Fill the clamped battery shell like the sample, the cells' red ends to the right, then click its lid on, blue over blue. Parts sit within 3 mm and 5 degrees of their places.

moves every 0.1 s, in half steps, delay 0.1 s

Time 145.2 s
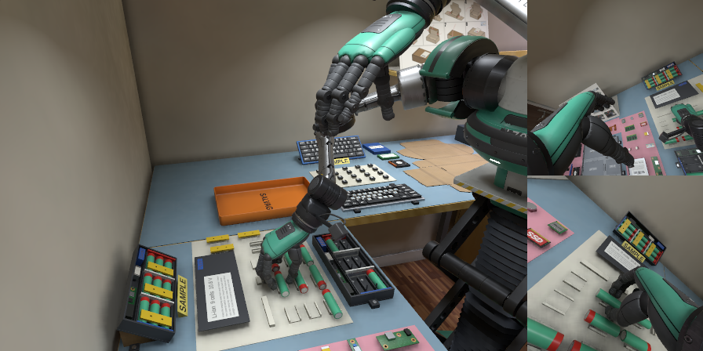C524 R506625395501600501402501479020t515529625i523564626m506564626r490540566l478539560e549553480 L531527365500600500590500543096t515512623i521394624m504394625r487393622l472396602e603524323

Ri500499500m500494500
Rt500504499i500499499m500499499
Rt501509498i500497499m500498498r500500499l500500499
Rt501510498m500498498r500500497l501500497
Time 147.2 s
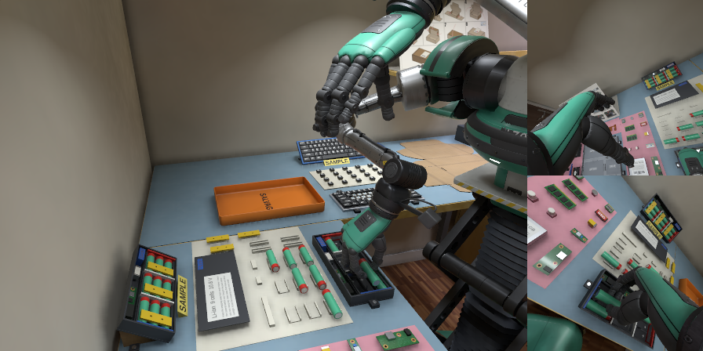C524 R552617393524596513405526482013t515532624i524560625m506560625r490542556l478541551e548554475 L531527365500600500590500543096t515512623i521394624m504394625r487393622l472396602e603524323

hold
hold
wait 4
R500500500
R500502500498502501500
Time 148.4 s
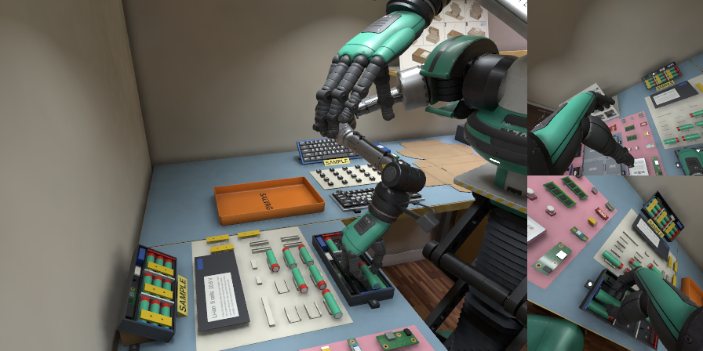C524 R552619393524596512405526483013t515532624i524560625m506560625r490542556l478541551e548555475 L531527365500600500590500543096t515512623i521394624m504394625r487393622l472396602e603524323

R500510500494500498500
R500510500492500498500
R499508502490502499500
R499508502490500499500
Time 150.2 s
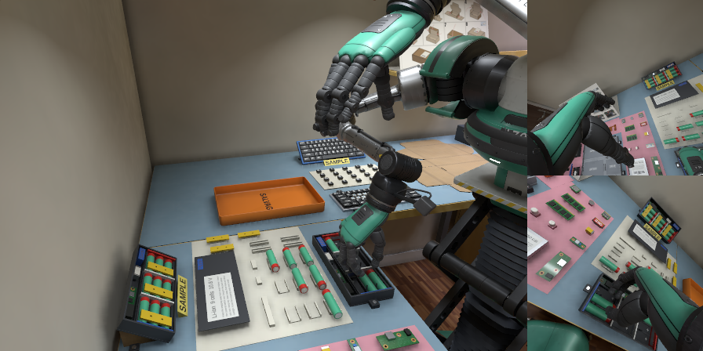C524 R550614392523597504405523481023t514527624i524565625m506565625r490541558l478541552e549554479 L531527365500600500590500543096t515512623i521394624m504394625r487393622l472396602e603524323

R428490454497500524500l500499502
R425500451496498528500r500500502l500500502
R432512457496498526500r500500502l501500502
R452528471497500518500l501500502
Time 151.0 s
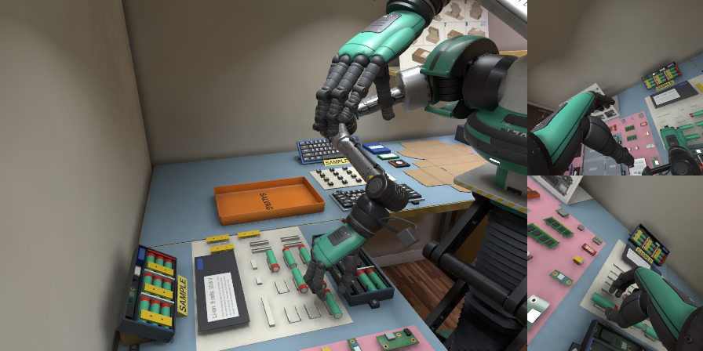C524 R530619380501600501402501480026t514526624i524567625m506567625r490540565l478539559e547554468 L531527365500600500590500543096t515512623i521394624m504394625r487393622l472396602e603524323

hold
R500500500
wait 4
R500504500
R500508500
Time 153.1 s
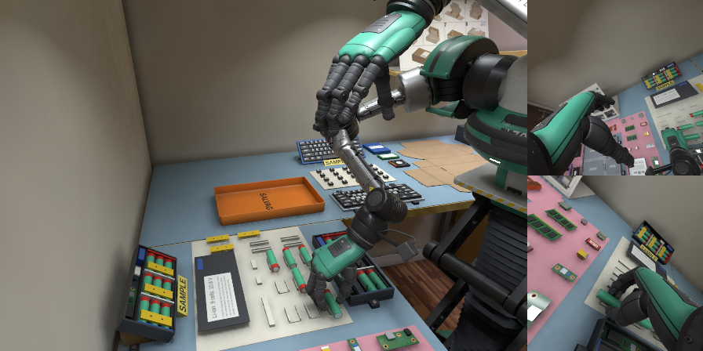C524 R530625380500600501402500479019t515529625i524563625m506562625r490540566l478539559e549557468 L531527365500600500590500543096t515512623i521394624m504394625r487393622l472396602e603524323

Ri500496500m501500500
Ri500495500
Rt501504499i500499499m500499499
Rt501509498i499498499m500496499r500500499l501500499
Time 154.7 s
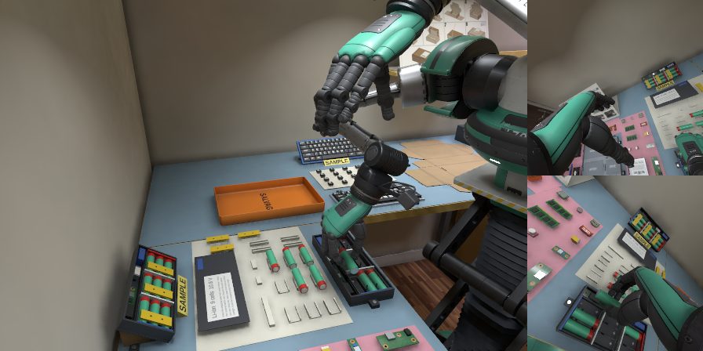C524 R542609396521597509404522481013t515531624i523559625m506559625r490542557l478541552e547549479 L531527365500600500590500543096t515512623i521394624m504394625r487393622l472396602e603524323

R553514581514502469500t500513496r500501499l500501499
R541530558511502476500
R523540534506502485500
R511540514
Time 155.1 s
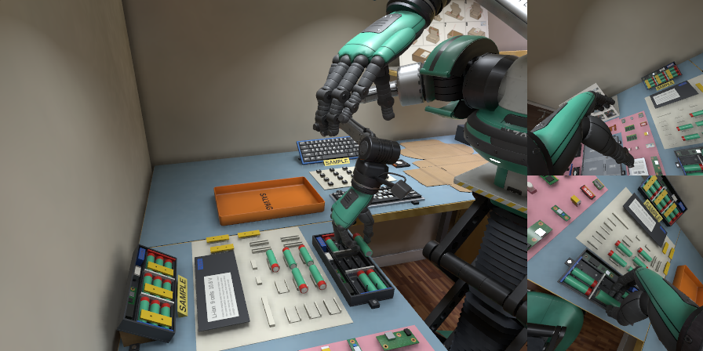C524 R553612410539591516410541485013t515531625i523559625m506559625r490543556l478542551e551549491 L531527365500600500590500543096t515512623i521394624m504394625r487393622l472396602e603524323

R503530505
R500516500
hold
hold
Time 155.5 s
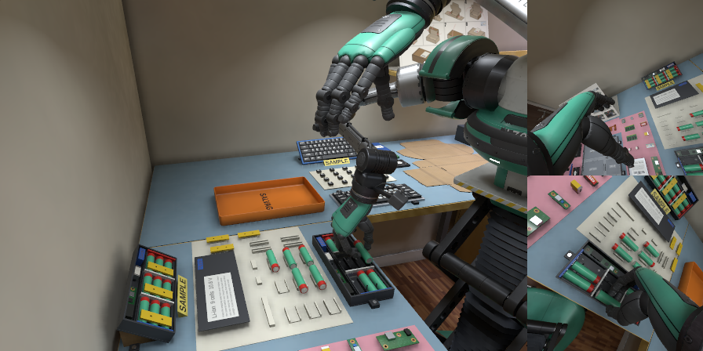C524 R553618411540590516411543486013t515531624i523559625m506559625r490543556l478542551e552551492 L531527365500600500590500543096t515512623i521394624m504394625r487393622l472396602e603524323

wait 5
R500500500502498501500
hold
R501502498502498501500
R501506498502498501500
R501508498
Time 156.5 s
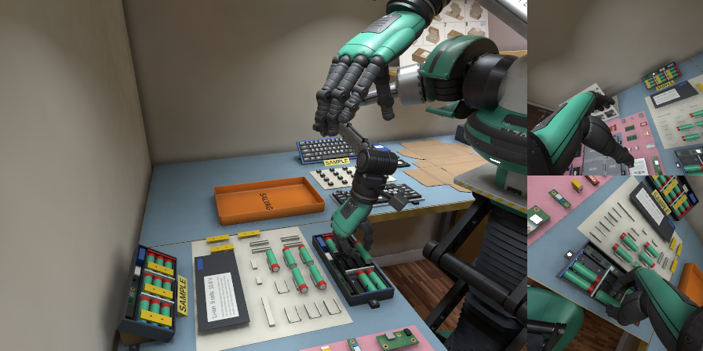C524 R553618411540590518411543485013t515531624i523559625m506559625r490543556l478542551e552551491 L531527365500600500590500543096t515512623i521394624m504394625r487393622l472396602e603524323

R501508498
R501508498496500499500
R500510500490500497500
R499508504488500497500
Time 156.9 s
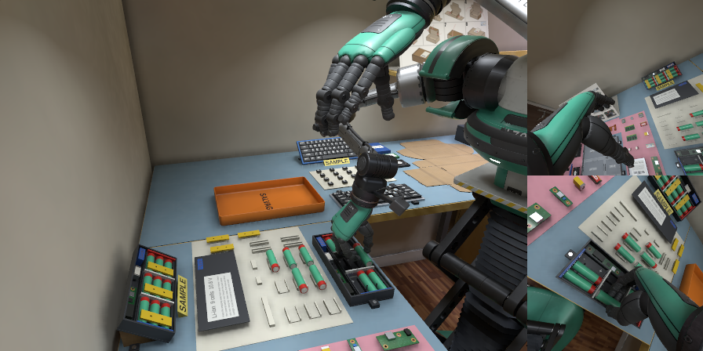C524 R553620411540590517411543484013t515531624i523559625m506559625r490543556l478542551e552552492 L531527365500600500590500543096t515512623i521394624m504394625r487393622l472396602e603524323

R499506504490500497500
R499504502494500498500
Rt500513496i500495498m500493496
hold
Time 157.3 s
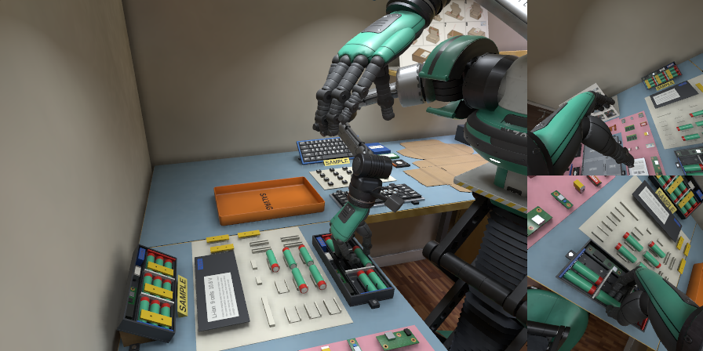C524 R553622411542590512412543482013t515531624i523559625m506559625r490543556l478542551e553552494 L531527365500600500590500543096t515512623i521394624m504394625r487393622l472396602e603524323

hold
R502498501t500507498i500497499m499496498
R502496501t501500500i499500500m500500501
R500486500t500499500i499501500m500501500
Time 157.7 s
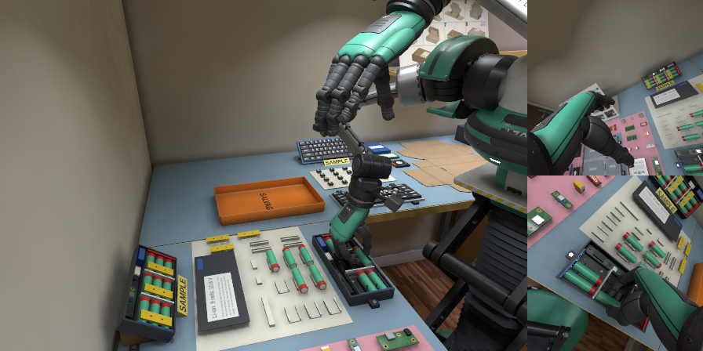C524 R553622411542590512412543482013t514530624i524559625m507559625r490543556l478542551e553552494 L531527365500600500590500543096t515512623i521394624m504394625r487393622l472396602e603524323

R498476499t500499500i499502500m500502500
R492462498499500502500t500498500i500502500m500502500
R483456493498500506500t500496500i500506500m500506500r500499502l500499501e492478498
R454462480495500515500t500497500i500507500m500507500l500498503
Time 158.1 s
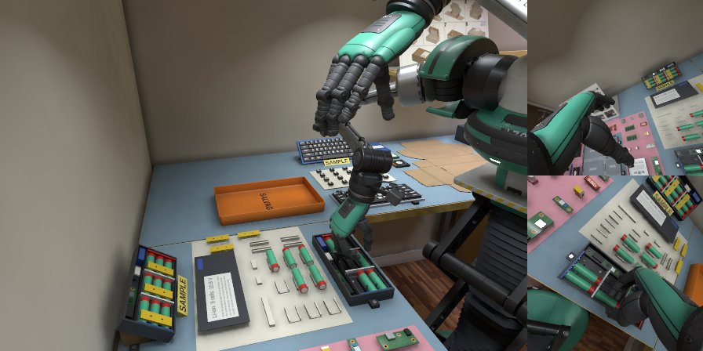C524 R552617411541590512412543482017t515528625i523561625m506561625r490543556l478542551e553550495 L531527365500600500590500543096t515512623i521394624m504394625r487393622l472396602e603524323

R426478468493500525500t500499500m500505500r500498506l501498506
R402490456492500535500i501502500r500499504l500499503
R391492453491500539500l501498503
R393498453489500538500r500500502l501499503e489502467
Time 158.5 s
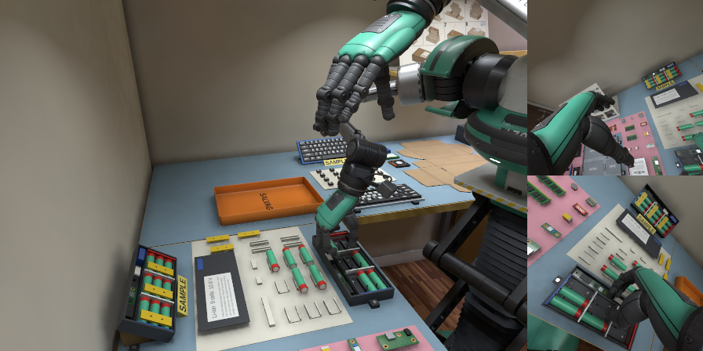C524 R538612405527596508406528480026t515526625i523567625m506567625r490541561l478540556e551548491 L531527365500600500590500543096t515512623i521394624m504394625r487393622l472396602e603524323

R404508459490500535500e490504470
R431526471492500527500r500500502
R459538484495500517500r500500502l500500501
R483536493r500500502l500500501
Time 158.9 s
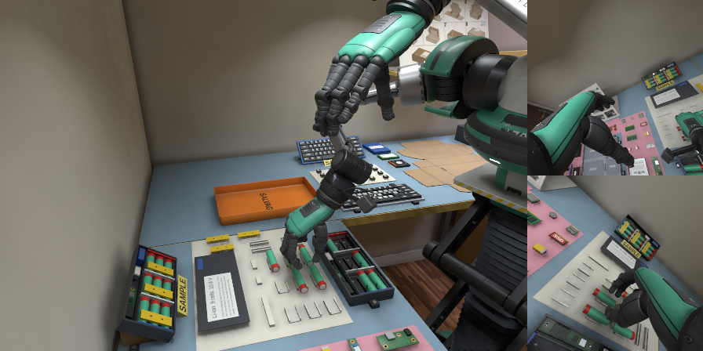C524 R518614397504600503402505479026t515526625i524567625m506567625r490541564l479539559e549550485 L531527365500600500590500543096t515512623i521394624m504394625r487393622l472396602e603524323

R496526499
hold
R502504501r500500501
hold
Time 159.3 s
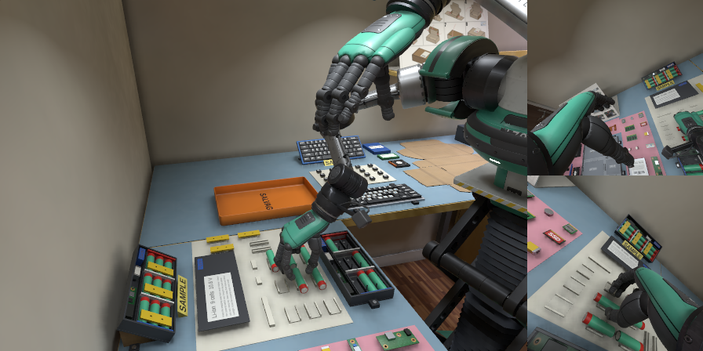C524 R516619396501600501402501479026t515526625i524567625m506567625r490540566l479539559e550552484 L531527365500600500590500543096t515512623i521394624m504394625r487393622l472396602e603524323

hold
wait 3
R500504500
R500510500500502500500
R502518501
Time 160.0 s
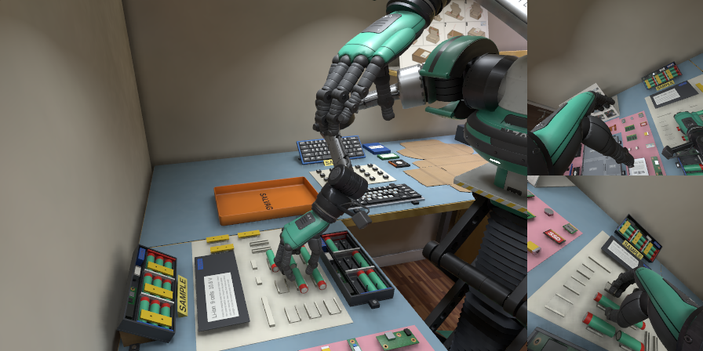C524 R516620396501600501402501479026t515526625i524567625m506567625r490540566l479539559e550552484 L531527365500600500590500543096t515512623i521394624m504394625r487393622l472396602e603524323

R502524501500502500500
R500522500500502500500
R500514500
R500506500
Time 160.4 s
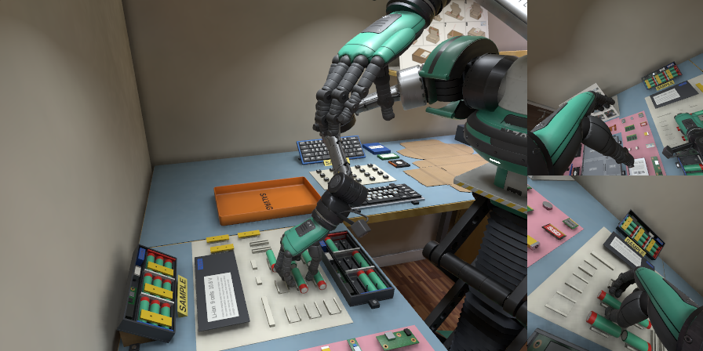C524 R516624396501600501402501481026t515526625i524567625m506567625r490540566l479539559e550554483 L531527365500600500590500543096t515512623i521394624m504394625r487393622l472396602e603524323

hold
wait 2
Rt500506500i500496500m500495500
hold
Rt500506500i500496500m500495500
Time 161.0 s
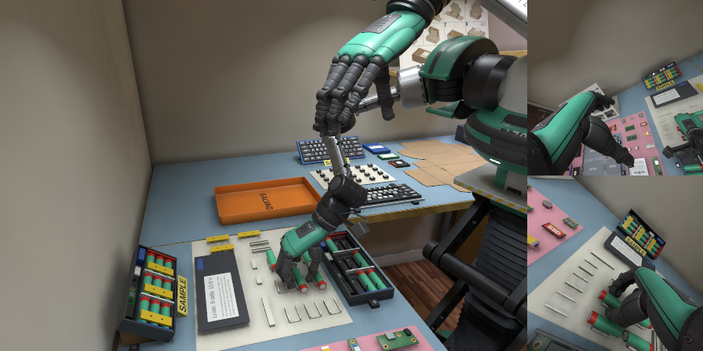C524 R516625396501600501402501481024t515527625i524566625m506566625r490540566l479539559e550555483 L531527365500600500590500543096t515512623i521394624m504394625r487393622l472396602e603524323

Rt501500499i500495500
Rm500500499
Rt501504499i499500500m500498499
Rt500510498i499499499m500496499r500500499l500500499
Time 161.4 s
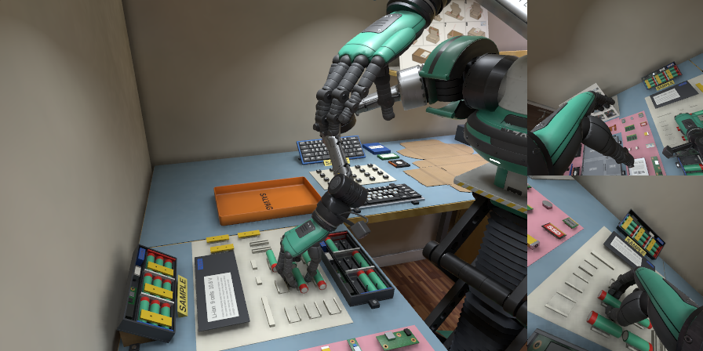C524 R516625396501600501402501481019t515528624i524561626m507563626r490540566l479539559e550555483 L531527365500600500590500543096t515512623i521394624m504394625r487393622l472396602e603524323

Rt500511498i499498499r500500497l500500498
R500494500l501500497
R500486500m499496498r500500497
R502472501500494500500t501507498i499496499m499495498r500500497l500501498
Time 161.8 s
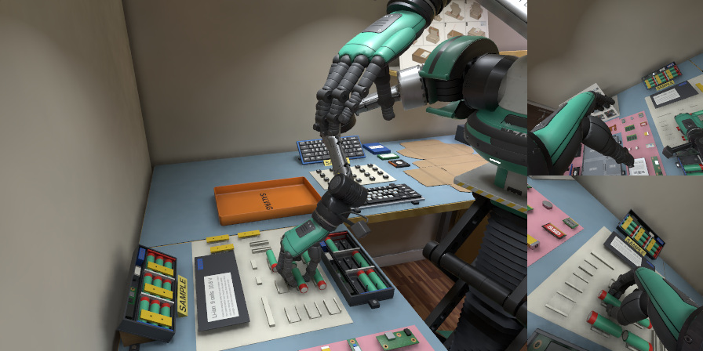C524 R516624396501600501402501481015t515533624i524562625m507562626r490540564l479539558e550554483 L531527365500600500590500543096t515512623i521394624m504394625r487393622l472396602e603524323

R508456502499484502500t501508498m499494498l500501498
R513456506498466501500t501510498i499495499m500494498r500500497l500500498e501468538
R521472508498446499500t501511497i500495498l500501498e507466552
R526490512499430498500t501513496i500494498m500494497r500501497l500501498e514470558
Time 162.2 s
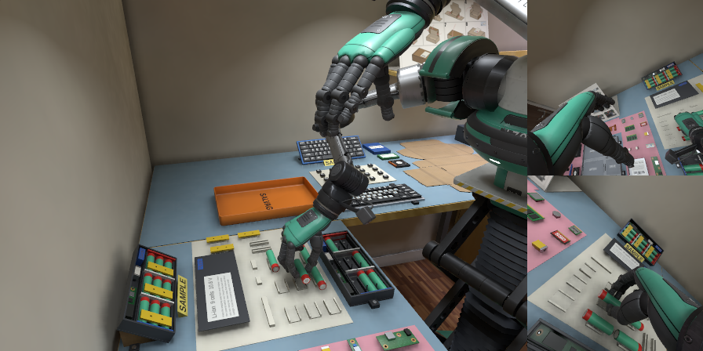C524 R517617396500600501405500469014t515532624i523562625m506561625r491540561l479540555e550551487 L531527365500600500590500543096t515512623i521394624m504394625r487393622l472396602e603524323

R530498513499422498500e517474555
R530498513498418499500t501513496i499494498m500493497r499501498l500501498e517472549
R530498513496418499500e512472537
R530498513497420497500
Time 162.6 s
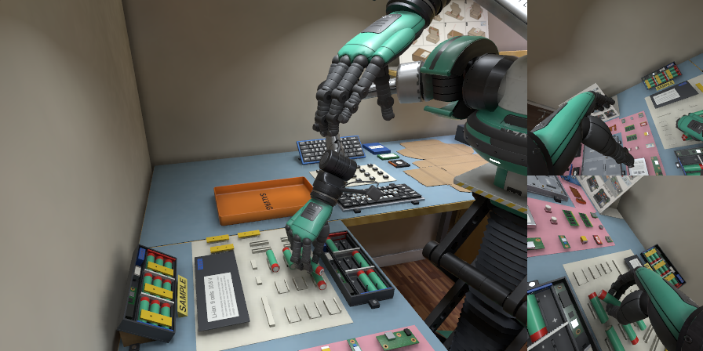C524 R524616399501600501438501421013t515533624i524561625m507561625r490541558l478541552e554543499 L531527365500600500590500543096t515512623i521394624m504394625r487393622l472396602e603524323

R527500514499422498500r500501499l500500499
R526498512499422498500
R528498512499420496500
R530498511497418495500
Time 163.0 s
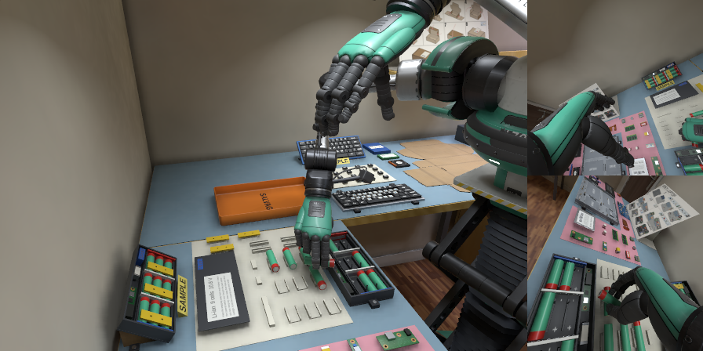C524 R530616402502600501488501401013t515533624i524561625m507561625r490542557l478541551e554541501 L531527365500600500590500543096t515512623i521394624m504394625r487393622l472396602e603524323

R530498513493418496500
R530498513492418493500
R528498512490420491500
R528498512491420489500e484518456
